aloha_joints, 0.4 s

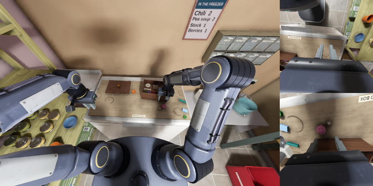R joints -19 38 -16 103 -15 43 20, 464 -169 105, 0 0 -100, 5 100 0, 57. L joints -1 -10 -4 121 -22 70 5, 293 289 263, 0 0 -100, 1 100 0, 20. Torso joints 581. Base. Head 2 53. Camera 46 3 737, 60 2 -80, 4 -100 0
[-0.015, -0.177, -0.062, 2.112, -0.381, 1.217, 0.085, 0.18, -0.325, 0.662, -0.282, 1.797, -0.264, 0.749, 0.345, 0.52, 0.581, 0.000, 0.000, 0.000, 0.036, 0.926]

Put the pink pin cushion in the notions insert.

[-0.015, -0.178, -0.061, 2.112, -0.382, 1.216, 0.085, 0.18, -0.258, 0.733, -0.311, 1.879, -0.269, 0.573, 0.357, 0.52, 0.581, 0.000, 0.000, 0.000, 0.036, 0.926]
